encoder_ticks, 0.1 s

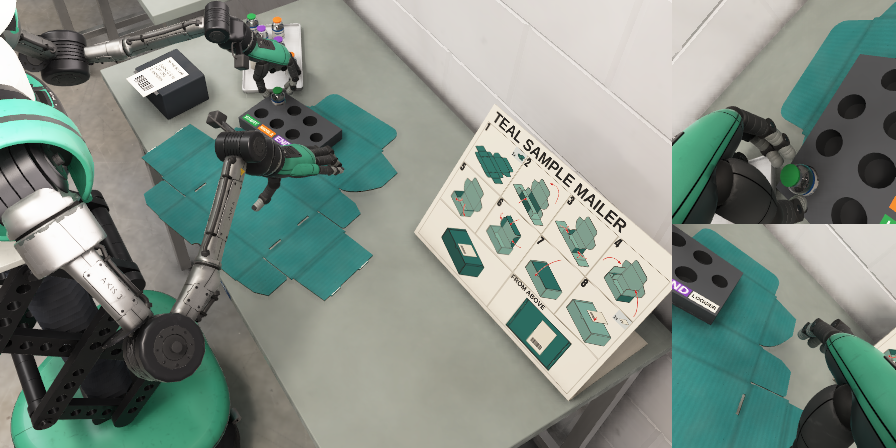R joints 18 47 -27 128 31 -78 35, 437 -178 938, 0 0 -100, 98 18 0, 96, tips 15 -36 106, 21 130 107, 4 130 108, -12 131 104, -30 123 86. L joints 30 21 -29 94 19 -73 20, 560 136 882, 0 1 -100, -98 17 0, 36, tips 15 -22 124, 24 -72 126, 7 -72 126, -10 -40 66, -21 -40 59. Torso joints 316. Base. Camera 81 -966 1947, 30 53 -79, 87 -50 -1
2250,2588,1745,3500,2403,1155,2445,96,15,-36,106,21,130,107,4,130,108,-12,131,104,-30,123,86,2391,2292,1717,3123,2261,1218,2275,36,15,-22,124,24,-72,126,7,-72,126,-10,-40,66,-21,-40,59,316,0,0,2048

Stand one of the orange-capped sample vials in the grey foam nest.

2250,2588,1745,3500,2403,1155,2445,96,16,-36,106,21,130,107,4,131,108,-12,130,105,-31,125,83,2409,2293,1724,3146,2271,1180,2275,36,15,-22,124,24,-72,126,7,-73,125,-10,-40,66,-22,-39,60,316,0,0,2048
